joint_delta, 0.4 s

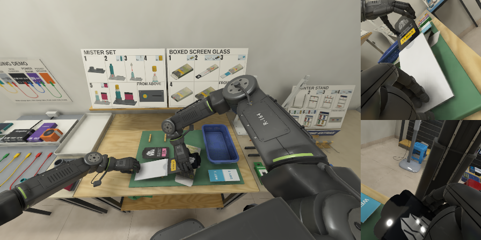R joints 95 21 -130 93 127 -80 -103, 368 -149 116, -8 -38 -92, -97 25 -2, 74, tips 13 -4 105, 18 83 105, 3 81 105, -11 82 102, -24 78 90. L joints 59 47 -96 84 135 -43 -95, 444 124 27, -2 -26 -97, 8 96 -26, 14, tips 13 -26 104, 17 -52 106, 3 -53 105, -11 -54 102, -23 -55 92. Torso joints 768. Base. Camera 131 -24 661, 67 -22 -71, -31 -95 0

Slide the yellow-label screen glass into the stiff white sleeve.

R488487500486491504500485t500506501i500496501m500499500r500499500 L499498499498499501499502t500500500i500497500m500500500l500500500 B500500500
